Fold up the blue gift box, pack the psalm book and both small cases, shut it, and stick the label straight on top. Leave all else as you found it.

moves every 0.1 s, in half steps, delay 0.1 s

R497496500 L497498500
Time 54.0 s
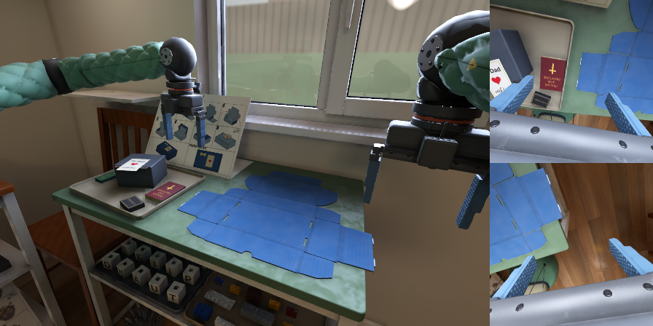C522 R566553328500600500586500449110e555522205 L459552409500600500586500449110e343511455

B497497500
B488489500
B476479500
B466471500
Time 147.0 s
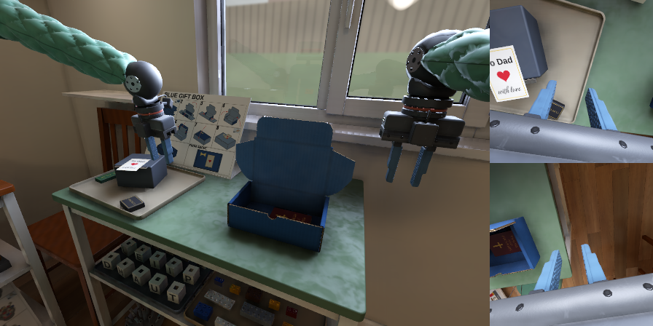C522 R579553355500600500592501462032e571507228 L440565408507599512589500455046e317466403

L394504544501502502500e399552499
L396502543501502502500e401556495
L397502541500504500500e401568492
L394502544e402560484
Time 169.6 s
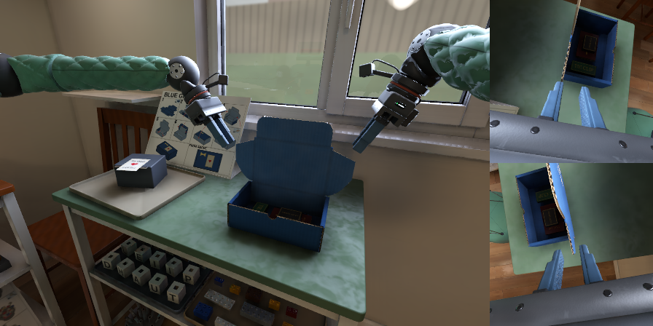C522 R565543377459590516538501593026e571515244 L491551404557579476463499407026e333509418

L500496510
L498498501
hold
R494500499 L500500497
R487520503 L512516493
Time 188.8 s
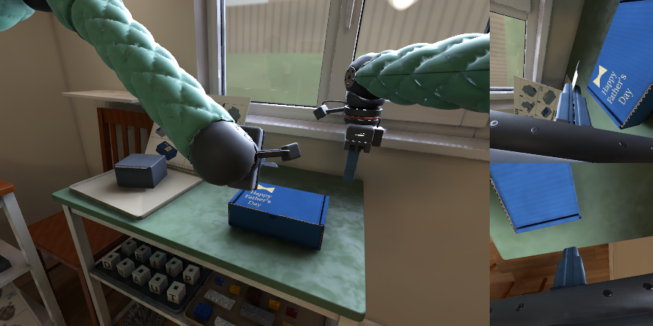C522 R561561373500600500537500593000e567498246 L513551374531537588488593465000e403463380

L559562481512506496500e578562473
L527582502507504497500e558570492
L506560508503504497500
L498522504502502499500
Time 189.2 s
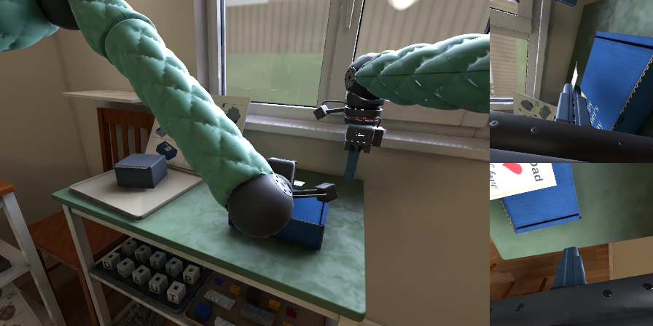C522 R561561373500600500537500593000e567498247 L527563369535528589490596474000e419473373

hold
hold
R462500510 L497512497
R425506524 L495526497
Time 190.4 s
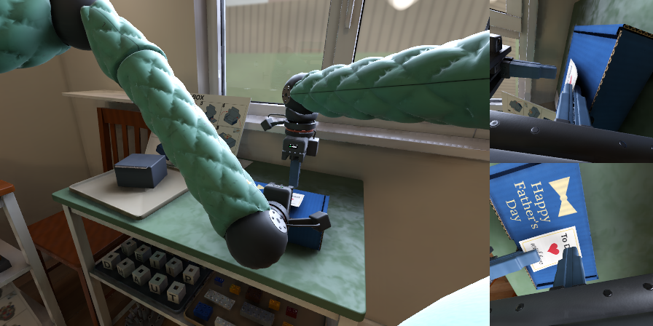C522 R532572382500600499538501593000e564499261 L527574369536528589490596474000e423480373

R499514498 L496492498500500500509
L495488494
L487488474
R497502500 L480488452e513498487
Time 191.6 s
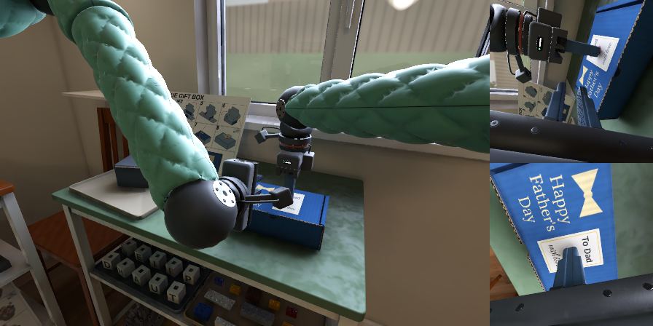C522 R529577375500600500538500593000e566501256 L507558363537527589490596475029e409465376

R499490498 L426448539500498500540e421466530
R497480493 L429450536500498500540e423468526
R487480472 L455468521500500500540
R478492451e507500471 L482484507500500500540
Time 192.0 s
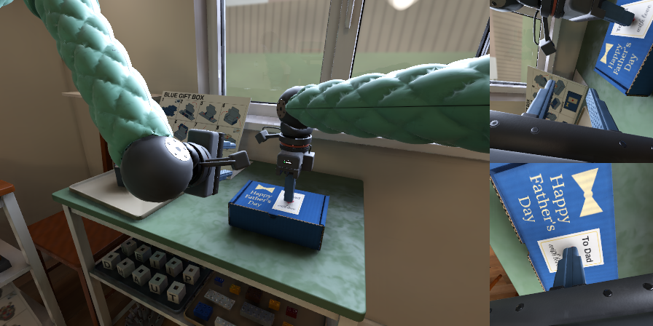C522 R529576374500600499538501593000e566501255 L492548371537527589490596475049e391456382

R486510460 L499496498500498500540
R495520484 L499498498500498500521
R497516500
hold
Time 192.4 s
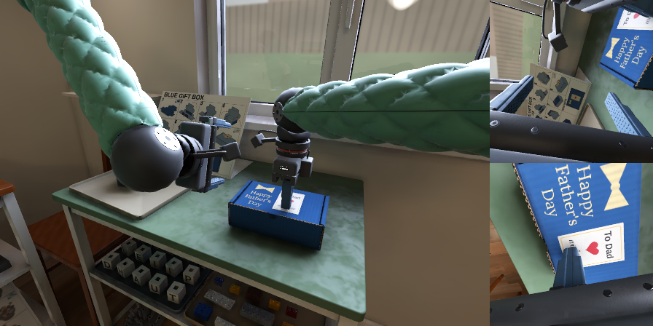C522 R526577367500600500538500593000e567501250 L490546372536528589490596474110e389455382

hold
hold
R498464501
R504424499500500500540e496478495
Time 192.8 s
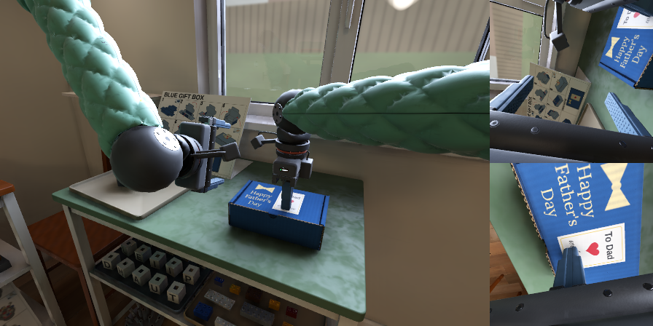C522 R526577367500600500538500593000e567501250 L490546372536528589490596474110e389455383

R527406492500500500540e498472481 L497494500
R551422480500500500540e503484469
R573442472500500500540e507498461
R583456472500500500540e509506460
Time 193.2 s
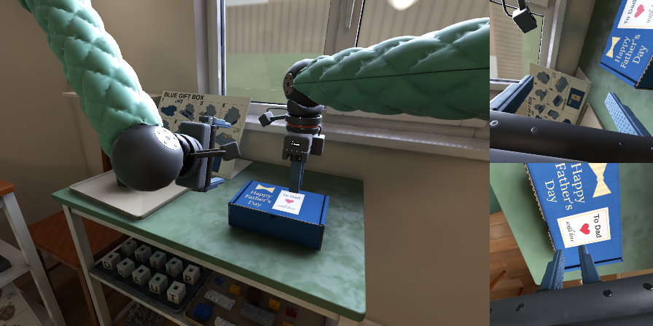C522 R532562366500600500538500593034e567496245 L490546372536528589490596474110e389454383

R588466473500500500540e507506464
R587466474500500500537
R584464471
R580464472
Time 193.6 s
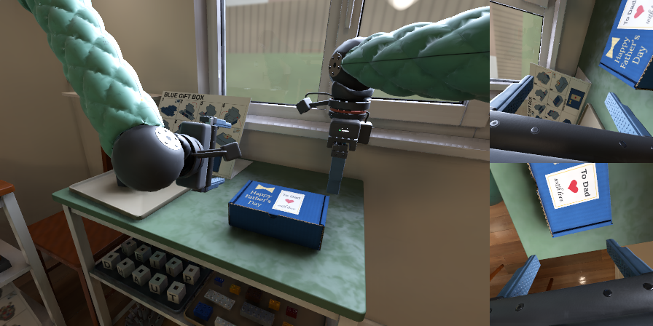C522 R550555360499600500538501593110e569496235 L490546372536528589490596474110e389454383

R552476482
hold
hold
hold
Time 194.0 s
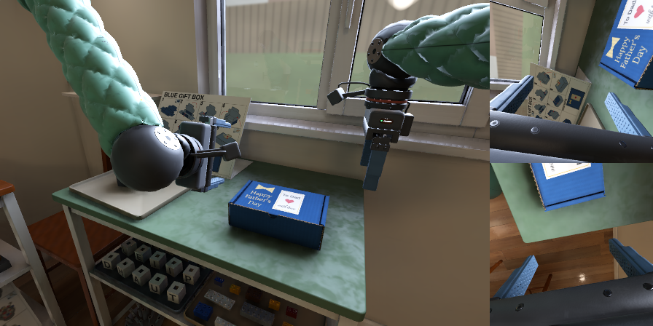C522 R562550356499600500538501593110e569498230 L490546372536528589490596474110e389454383

hold
hold
hold
hold
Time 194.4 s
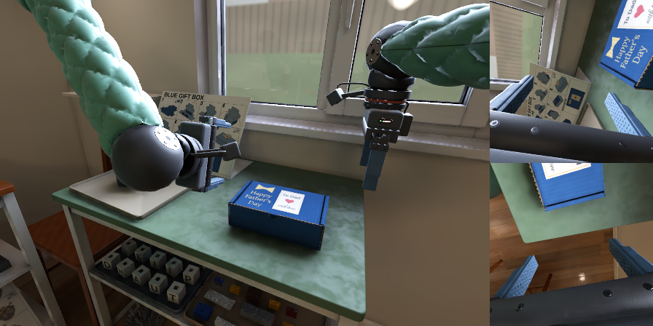C522 R562550356500600500538501593110e569497230 L490546372536528589490596474110e389454383

hold
hold
hold
hold
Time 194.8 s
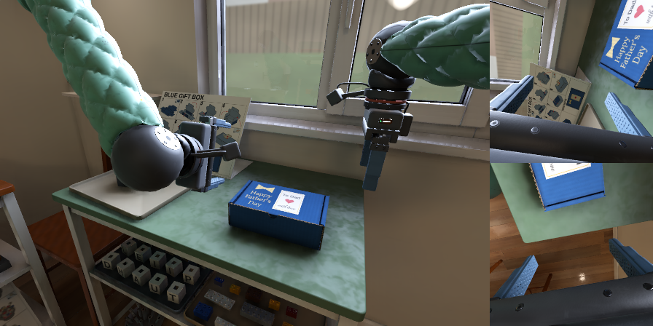C522 R562550356500600500538501593110e569497230 L490546372536528589490596474110e389454383

hold
hold
hold
hold
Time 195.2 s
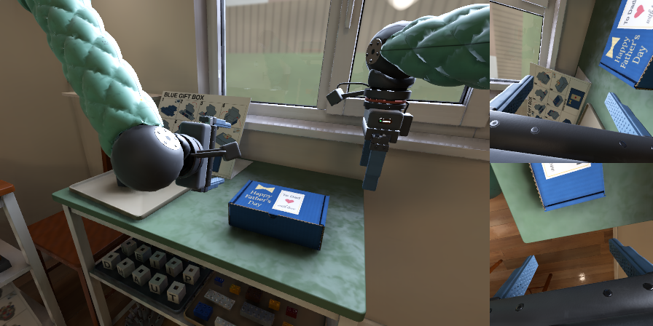C522 R562550356500600500538501593110e569497230 L490546372536528589490596474110e389454383

done
